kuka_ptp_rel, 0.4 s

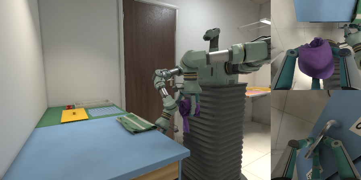R joints 83 -3 -131 78 -144 61 -88, 580 30 698, 51 0 -86, 86 -1 51, 16, tips 0 -15 146, 13 8 147, -15 9 147. L joints 98 42 -100 94 -116 102 -42, 533 247 925, 0 0 -100, 49 -87 0, 31, tips 0 28 146, 18 -11 147, -18 -11 147. Torso joints 325. Base. Camera 1032 701 1104, -43 -89 -11, -90 44 -2

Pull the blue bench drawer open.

R: GRIP(0.0)
R: SET_thumb({thumb_x 0.0, thumb_y 3.0, thumb_z 0.1})
R: SET_index({index_x -5.6, index_y -2.8, index_z -0.5})
R: SET_middle({middle_x 5.6, middle_y -3.0, middle_z -0.4})
L: GRIP(30.2)
